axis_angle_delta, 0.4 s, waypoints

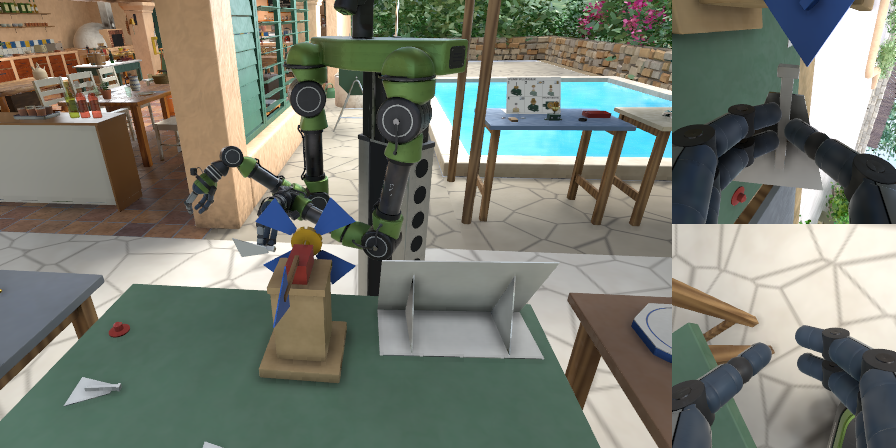R 449 -418 197, 29 -41 -86, -93 -34 -16, 18, tips 0 -18 146, 12 17 146, -12 17 146. L 425 14 226, 68 57 -46, 38 26 89, 2, tips 0 9 144, 12 -10 146, -12 -10 146. Base. Camera 904 969 797, -55 -71 -44, -78 63 -2

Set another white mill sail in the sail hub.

right position: 0.0 0.0 0.0; gripper: 1.8; thumb: 0.0 0.1 -0.1; index: 0.0 0.0 0.0; middle: 0.0 -0.1 0.0
left position: -3.7 5.5 4.4; rotation: 0.63 -0.77 0.01 19.8; gripper: 0.0; thumb: 0.0 -1.7 -0.9; index: 0.0 1.5 -0.6; middle: 0.0 1.5 -0.7
base: 0.0 0.0 0.0
